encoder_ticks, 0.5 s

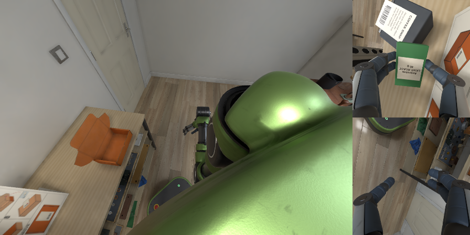R joints 44 -8 113 -5 -103 -115, 343 -383 804, 20 54 -82, 28 77 57, 68, tips 0 -43 146, 12 42 147, -12 41 146. L joints 50 9 111 -16 -102 161, 270 577 909, -52 -5 -85, 60 69 -40, 51, tips 0 33 145, 12 -35 147, -12 -36 146. Torso joints 609. Base. Camera 87 -45 1603, 44 -36 -82, -64 -77 0
2547,1962,3332,1995,876,739,68,0,-43,146,12,42,147,-12,41,146,2620,2154,3314,1862,892,3884,51,0,33,145,12,-35,147,-12,-36,146,609,0,0,2048

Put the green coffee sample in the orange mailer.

2547,1962,3332,1996,877,739,68,0,-43,146,12,42,147,-12,41,147,2343,2096,3400,1959,815,3918,36,0,25,143,12,-25,145,-12,-31,146,609,0,0,2048
